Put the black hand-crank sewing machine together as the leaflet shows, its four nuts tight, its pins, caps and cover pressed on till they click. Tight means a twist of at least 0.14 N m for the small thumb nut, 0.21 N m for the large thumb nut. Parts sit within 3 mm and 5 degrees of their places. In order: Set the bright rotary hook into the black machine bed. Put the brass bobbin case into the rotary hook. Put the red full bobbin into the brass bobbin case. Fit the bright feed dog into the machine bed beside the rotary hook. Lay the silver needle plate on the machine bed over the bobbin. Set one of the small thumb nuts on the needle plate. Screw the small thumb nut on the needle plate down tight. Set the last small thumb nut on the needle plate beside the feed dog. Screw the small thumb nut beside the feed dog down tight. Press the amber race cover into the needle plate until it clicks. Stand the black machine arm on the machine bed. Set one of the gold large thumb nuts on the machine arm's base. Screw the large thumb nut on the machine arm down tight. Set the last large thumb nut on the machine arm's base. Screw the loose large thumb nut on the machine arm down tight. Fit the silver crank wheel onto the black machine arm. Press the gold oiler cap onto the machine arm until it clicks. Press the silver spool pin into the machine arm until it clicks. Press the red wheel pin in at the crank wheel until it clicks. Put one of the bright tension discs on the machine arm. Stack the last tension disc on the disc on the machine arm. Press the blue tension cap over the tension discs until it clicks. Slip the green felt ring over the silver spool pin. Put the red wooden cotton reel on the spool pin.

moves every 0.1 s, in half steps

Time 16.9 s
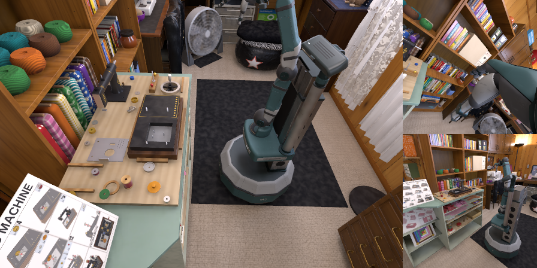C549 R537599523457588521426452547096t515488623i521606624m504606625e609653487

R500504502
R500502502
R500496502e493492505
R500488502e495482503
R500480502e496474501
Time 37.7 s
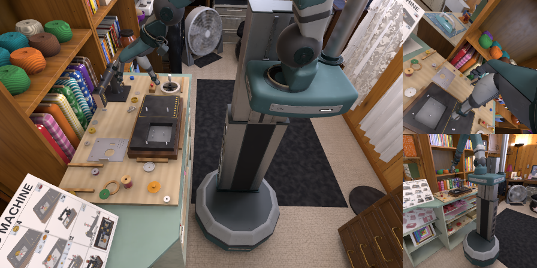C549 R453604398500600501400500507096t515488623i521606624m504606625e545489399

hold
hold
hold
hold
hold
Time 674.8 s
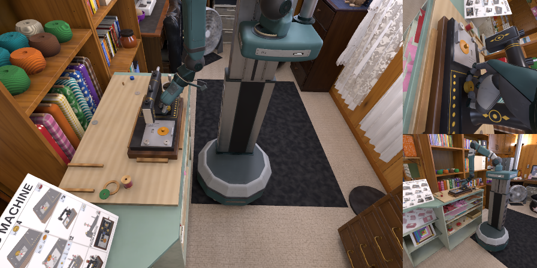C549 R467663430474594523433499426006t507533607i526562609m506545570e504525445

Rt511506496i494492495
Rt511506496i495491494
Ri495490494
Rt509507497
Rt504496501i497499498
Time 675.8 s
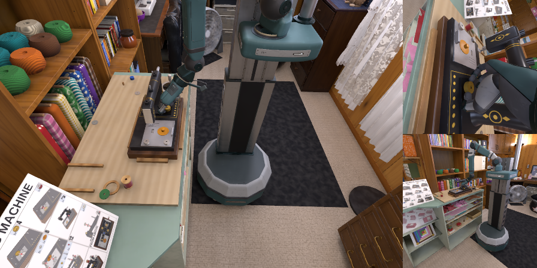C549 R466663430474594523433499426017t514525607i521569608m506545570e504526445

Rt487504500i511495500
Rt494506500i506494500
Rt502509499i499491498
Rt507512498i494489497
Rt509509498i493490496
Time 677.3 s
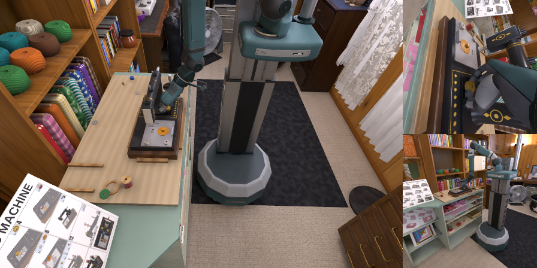C549 R467663431474594524433500426011t515530606i518565609m506545570e504526445

Rt502494501i499504499
Rt500496500i501504499
Rt494499500i506503500
Rt489501500i511500500
Rt487503500i512496500
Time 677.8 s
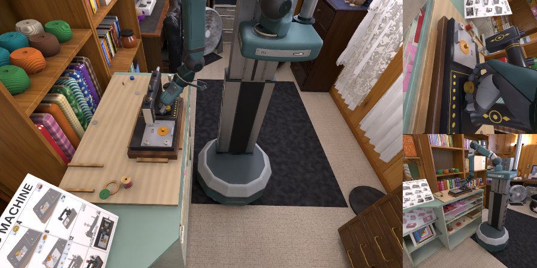C549 R466663430474594523433499426015t509526607i526567608m506545570e504526445

Rt491505500i508495500
Rt498507499i501493498
Rt505511498i496490497
Rt508512497i493489496
Rt509508499
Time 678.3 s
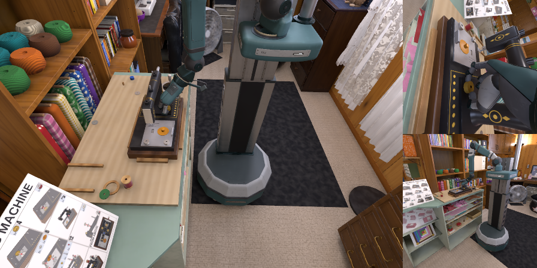C549 R466663430473594523433499426005t504533606i529560607m506545570e504526445

Rt509507498
Ri495493496
Rt509507497i494493495
Rt510506497
Rt511506496i494492494
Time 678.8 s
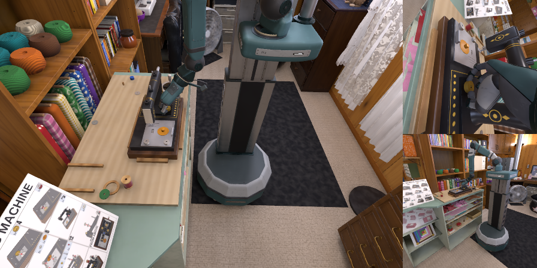C549 R467663431474594523433499426007t507533607i525563609m506545570e504525445

Rt511506496i495491494
Rt510506496i495490494
Rt509507497
Rt504495501i497499498
Rt502494501i499502498
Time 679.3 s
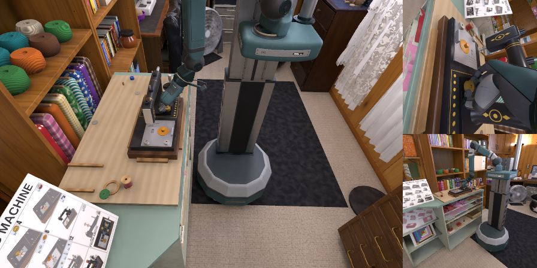C549 R467663431474594523433500426011t516530606i517566610m506545570e504526445

Ri501503498
Rt496497500i504503499
Rt491500500i510500500
Rt486502500i512496500
Rt488504500i510495500
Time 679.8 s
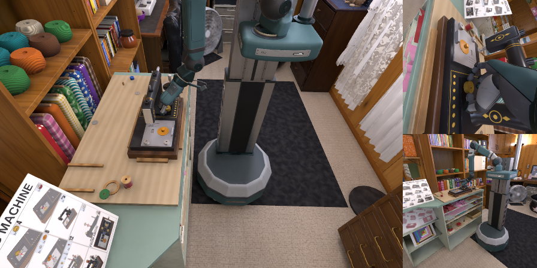C549 R466663430473594523433499426015t506526607i528567608m506545570e504526445

Rt495506500i504493499
Rt503510499i498491498
Rt508512498i494489497
Rt509509498i494491497
hold
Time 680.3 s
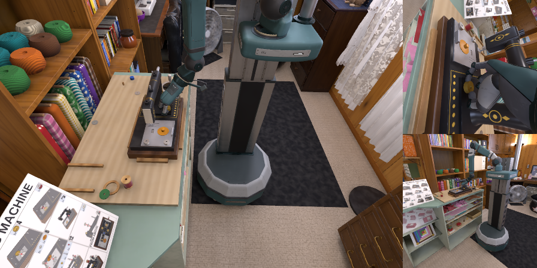C549 R466663430473594523433499426005t505533607i529560608m506545570e504526445

Rt509506498i495493496
Rt509506497i494493495
Rt510507497i494493495
Rt510506496i494492495
Rt510506496i495491494
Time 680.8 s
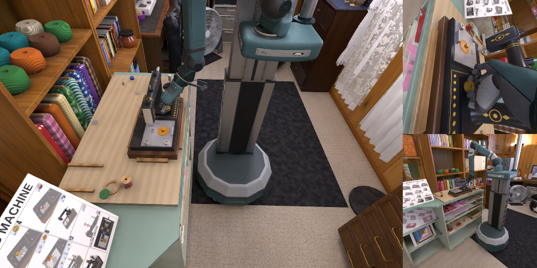C549 R467663431474594523433500426008t510532606i524565610m506545570e504526445

Rt510506496i495490494
hold
Rt504496501i496499498
Rt503495501i498502498
Rt503494501i499504499
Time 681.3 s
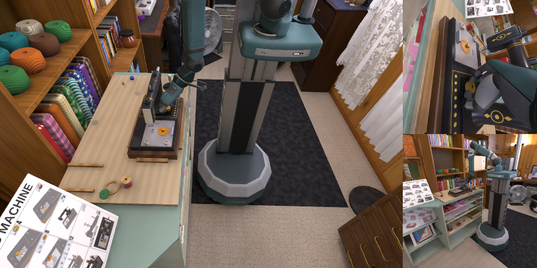C549 R467664430475594523433500426012t515528607i518565609m506545570e504526445

Rt500497500i502505499
Rt493499500i506504500
Rt488502500i511501500
Rt486503500i511498500
Rt492505500i507495500
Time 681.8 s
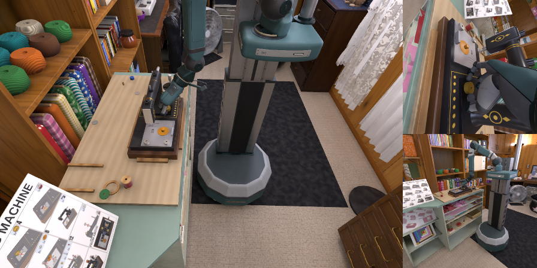C549 R467663430474594523433499426013t504527607i530566608m506545570e504526445

Rt500508499i500492498
Rt506511498i495489497
Rt508512497i493489496
Rt509508498
Ri495492496
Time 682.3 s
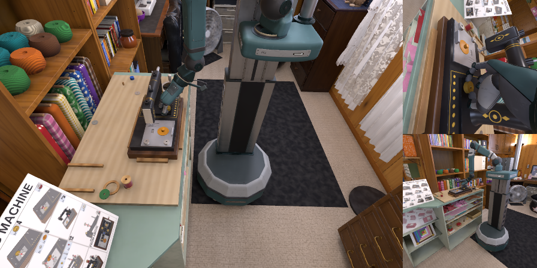C549 R467663430473594523433499426005t504533607i528561609m506545570e504525445

Rt510506497i495492495
Rt510507497i494492495
Rt511506497i493492495
Rt511506496
Rt512506496i495490494
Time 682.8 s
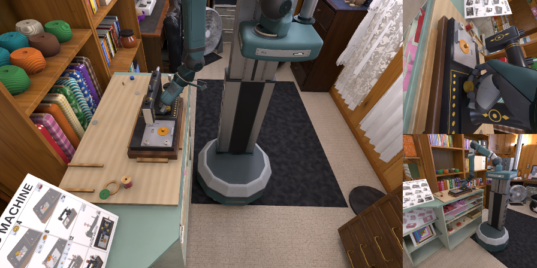C549 R467663431474594523433499426009t509532607i523565610m506545570e504525445

Rt511507496i496489494
hold
Rt505504498i499491495
Rt503499500i500498498
Rt503495501i501503499
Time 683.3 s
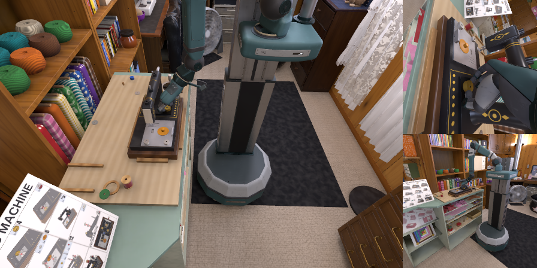C549 R466663431474594523432500426012t514529606i517566609m506545570e504525445

hold
Ri500503499
hold
hold
hold
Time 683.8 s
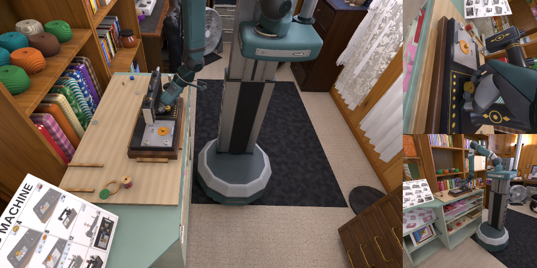C549 R466663430473594523433499426018t517525607i517570608m506545570e504526445

Rt500499500m500499502
Rt500498499i500501499m500499504
Rm500499504
R500504500
R500506502
hold
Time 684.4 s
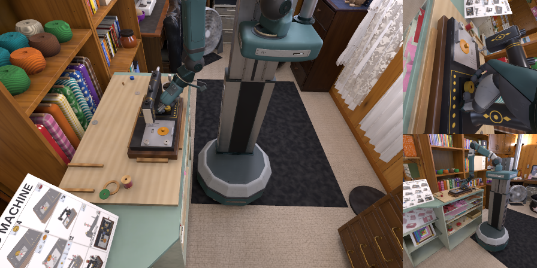C549 R466663430473594523433499426019t517523606i517571607m506544574e504526445

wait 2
R502502500t500504500i500496500
Rt500505500i500495500
hold
Ri500495500
Rt500499500i500499500
Rt501502499i501496498m500500498
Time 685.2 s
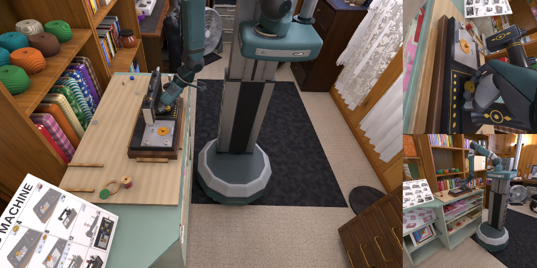C549 R466664430473594523432499426014t517527606i517566608m506544574e504526445

Rt500506498i501494497m500500497
Rt500507497i501493496
Rt500508497i501492497m500500497
Rm500500497
Rt501508498m500500497
Rm500500497
Ri502491497m500500497
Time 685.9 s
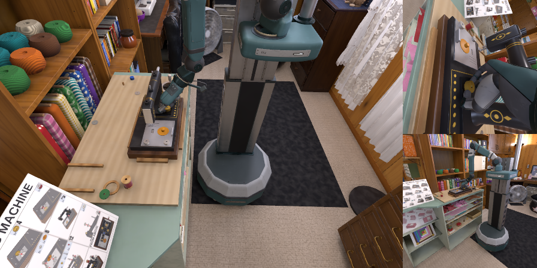C549 R466664431473594523432499426012t517528606i517565607m507544568e504526445

hold
Rm500500497
hold
hold
Rm500501498
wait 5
Rt501506498i501495498m500500501
Rt500498500i500504500m500500502
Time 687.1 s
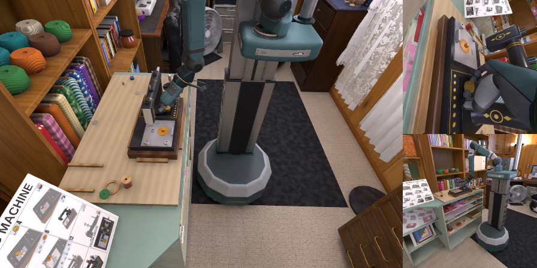C549 R466663431474594523432499426013t517528606i518565608m507545563e504526445

Rt499497500i501505500m500500503
Rt495498500i504503500m500500503
Rt490500500i509500500
Rt488502500i512496500m500500502
Rt490503500i509495500
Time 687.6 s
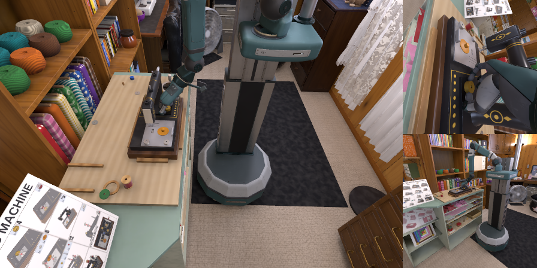C549 R466663430473594523432499426016t509526606i526568607m507545567e504526445

Rt497506499i503494499m500500502
Rt504510498i497491498
Rt507512497i494489497
Rt509509498
hold
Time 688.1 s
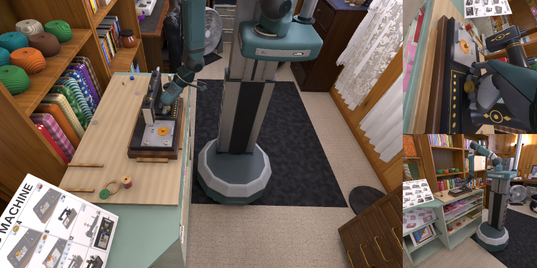C549 R466663430473594523432499426006t506532606i528561607m506545568e504526445

Rt508508497i495493497m500500501
Rt509508496i494494496
Rt510507496
Rt510507496i494493496
Rt510508496i495492496
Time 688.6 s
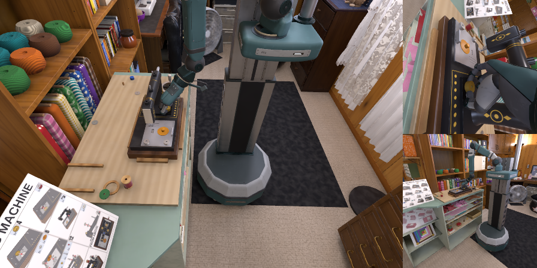C549 R467663430474594523433499426008t511531607i524564608m506545569e504526445

Rt509508495
Rt508508495
Rt505497499i497501500
Rt504496499i497504500
Rt503495500i497506500
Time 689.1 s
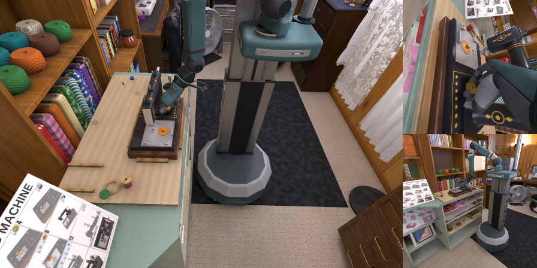C549 R467664430474594523433500426012t518528607i519564607m506545569e504526444

Rt498497500i501506500
Rt492499500i506505500
Rt488501500i511502501
Rt487503500i512500501
Rt493505500i507497500
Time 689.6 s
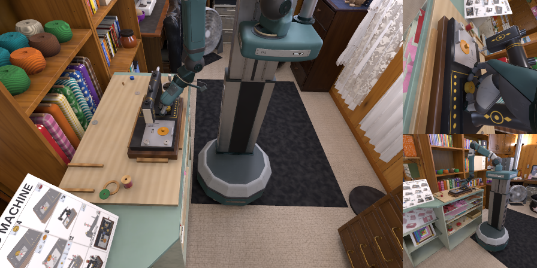C549 R466663430474594523432499426014t508526606i528566607m506545569e504526445

Rt500509499i500493499
Rt506512497i495490497
Rt509511497i494490497
hold
Rt508508497i495493497
